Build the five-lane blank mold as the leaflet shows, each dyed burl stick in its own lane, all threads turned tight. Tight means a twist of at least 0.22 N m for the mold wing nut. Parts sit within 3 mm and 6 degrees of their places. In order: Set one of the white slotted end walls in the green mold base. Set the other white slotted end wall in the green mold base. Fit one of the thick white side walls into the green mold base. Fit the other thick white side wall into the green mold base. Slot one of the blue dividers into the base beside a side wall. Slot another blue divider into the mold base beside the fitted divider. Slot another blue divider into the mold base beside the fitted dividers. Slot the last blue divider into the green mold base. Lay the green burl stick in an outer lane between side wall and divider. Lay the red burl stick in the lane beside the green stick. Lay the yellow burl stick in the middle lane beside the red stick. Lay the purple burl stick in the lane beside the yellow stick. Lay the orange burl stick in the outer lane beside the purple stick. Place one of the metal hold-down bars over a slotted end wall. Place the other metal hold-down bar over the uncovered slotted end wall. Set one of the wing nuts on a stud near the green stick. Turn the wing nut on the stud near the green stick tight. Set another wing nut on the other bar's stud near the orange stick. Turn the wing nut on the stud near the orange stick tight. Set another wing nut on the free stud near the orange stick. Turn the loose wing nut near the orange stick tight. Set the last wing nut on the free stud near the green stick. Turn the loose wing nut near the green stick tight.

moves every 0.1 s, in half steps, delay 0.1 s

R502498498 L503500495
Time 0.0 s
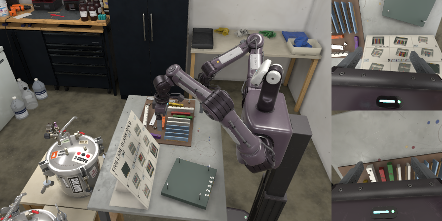C539 R560766585500600500477500403110e627662592 L496719495500600500477500403110e546649435

L501500492
L500498484
L495498462
L489498435
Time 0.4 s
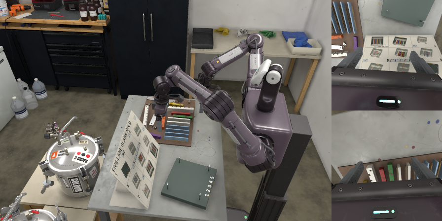C539 R560766585500600499477500403110e627662593 L495719493500600500477500403110e546649434

L484500417
L483500413
L488498433e505496465
L495498462e506496485
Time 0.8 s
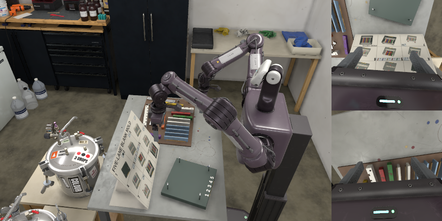C539 R559766584500600500477500403110e627662593 L491720476500600500477500403110e546648422

L500500486e502500500
L503500495
hold
L501498496
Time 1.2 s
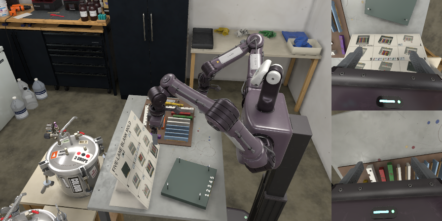C539 R560766585500600499477499403110e627662593 L491720474500600500477500403110e547647420

hold
R503492495 L501494496
R504480497e494482501 L504482497e497484505
R504466497e492464503 L504466497e496466503
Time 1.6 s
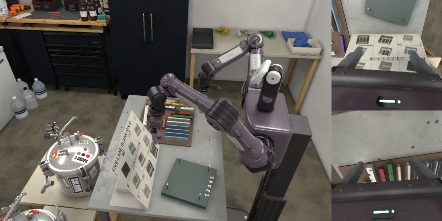C539 R560765585500600500477500403110e627662592 L491719473500600500477500403110e547647420

R502454498e494456501 L502454498e497458505
R504446497e498456498 L503446495e501458510
R502448498e498456498 L503450495e501458510
R501456496e494458501 L502458498e497460507
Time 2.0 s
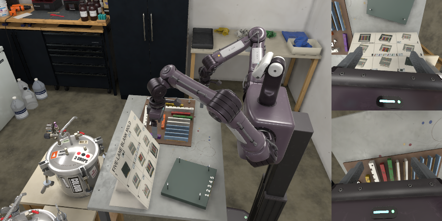C539 R560754585500600500477500403110e628653592 L491708474500600500477500403110e548638420

R501460496e492458501 L502462498e495462505
R502460498e494460501 L502460498e497462505
R504466497e492462503 L501466496e494464503
R504478497e489472506 L503480495e492474499
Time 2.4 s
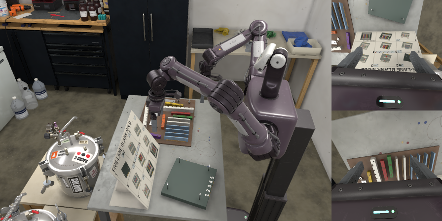C539 R559745585500600500477500403110e628644592 L491699474500600500477500403110e548629420

Le494490501
hold
hold
hold
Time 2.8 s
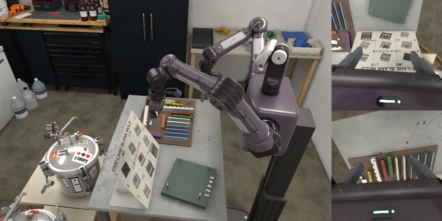C539 R560744585500600499477500403110e627640593 L491698473500600500477500403110e547625419

hold
B499499502
B497498508
B495495517
B492492527
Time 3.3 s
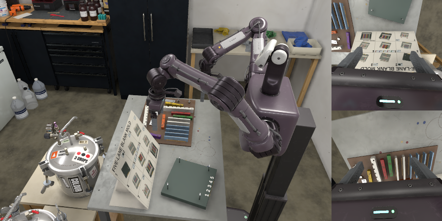C539 R559744584500600500478500402110e627640593 L491698472500600500478500402110e548625419

B489489535
B486486543
B484484550
L504498499 B482482557
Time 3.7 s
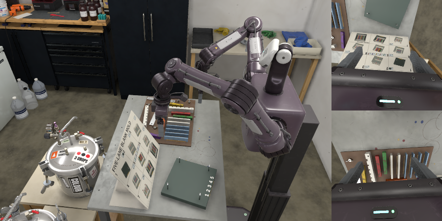C539 R553744581500600500488500401110e620640596 L498698462500600500488500401110e560625415

B481480563
B479478568
B478477572
B477476576
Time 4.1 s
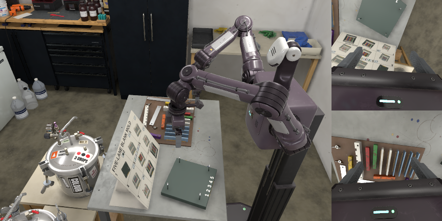C539 R544744572500600500508500400110e606640601 L512698446500600500508500400110e583625412

B477475578
B477474578
B476474579
B476475578
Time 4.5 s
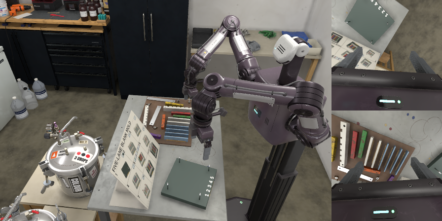C539 R535744560500600500531500405110e589640602 L535698429500600500531500405110e611625413

B477476576
B478477573
B479478570
B481479564
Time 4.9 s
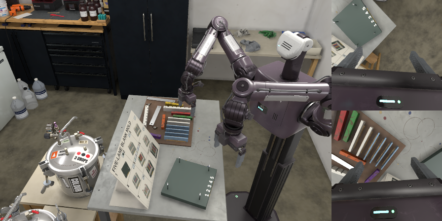C539 R530744546501600500553500415110e571640599 L560697419500600500553500415110e638625421

B482481558
B484484552
B486487545
B489489537
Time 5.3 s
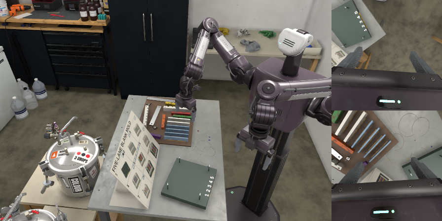C539 R527744535501600500568500426110e559640594 L581698415500600500568500426110e657625431

B491491528
B494494519
B497497510
hold
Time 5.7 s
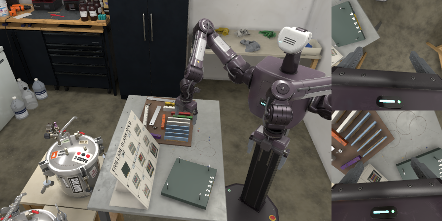C539 R527744529500600500574500433110e553640591 L591698415500600500574500433110e666625438

hold
hold
hold
hold
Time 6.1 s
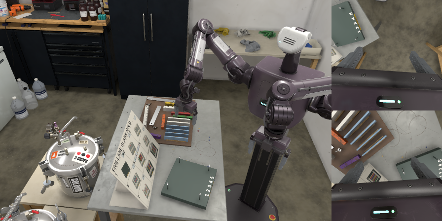C539 R527744528501600500574500433110e552640591 L592698414500600500575500433110e666625438

hold
hold
hold
hold
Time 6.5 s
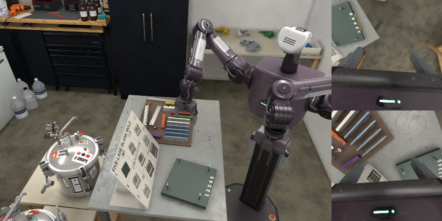C539 R527744528500600500574500433110e553640591 L592697415500600500575500433110e666625438

hold
R498496502
R487494506498500502500
R475492510494502503500
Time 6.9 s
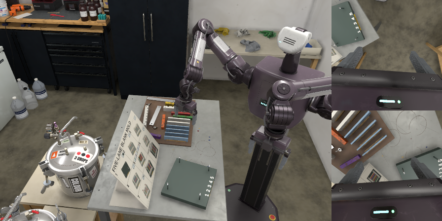C539 R526744528500600500575500433110e553640591 L592698414500600500575500433110e666625438

R464492515492502503500e501516520
R453492523492502503500e499520522
R443492528490504503500e501522524
R436492536491504505500e504526528
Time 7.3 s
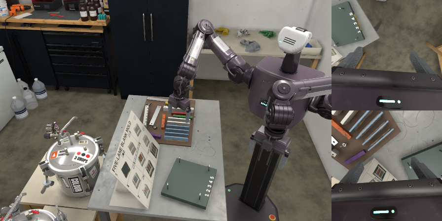C539 R516742532498600494573497432110e554643596 L592697415500600500575500433110e666625438

R434496546491502505500e502532530
R433502554491500505500e501538532
R432510562491500505500e499544533
R437518570490498503500e498550531
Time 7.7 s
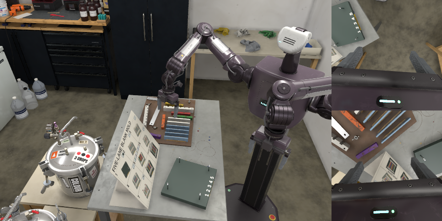C539 R501742543495599486573494432110e555650603 L592698414500600500575500433110e666625438

R442528575492496503500e496554527
R448540576494494503500e491560522
R455550577496492503500e490560518
R462558574498488502500e485562510
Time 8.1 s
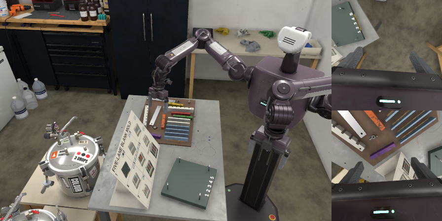C539 R487750560494598480575491435110e555661610 L592698415500600500574500433110e666625438

R472562571500484502500e482558503
R479566566500482500500e482556499
R483566561502480500500e477556491
R486562555506476501500e473548484
